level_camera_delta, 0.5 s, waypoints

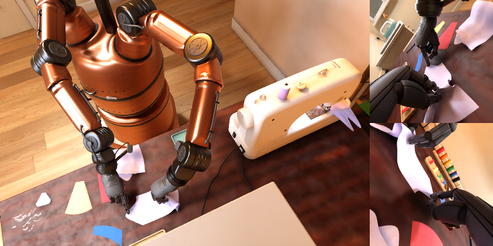R -269 895 277, -5 97 -22, 37 -19 -91, 0, tips 28 65 80, 23 91 104, 5 33 53, -8 32 49. L -124 855 280, -1 100 -1, 91 1 41, 0, tips 13 -32 104, 18 -44 105, 3 -44 105, -11 -38 102. Camera 1635, -6 85 53, 100 7 0

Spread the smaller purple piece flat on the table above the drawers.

R495503499501500500500t500501499i501502496m500500500r500500500 L500509499t500498499i500502499m500501499r500500500
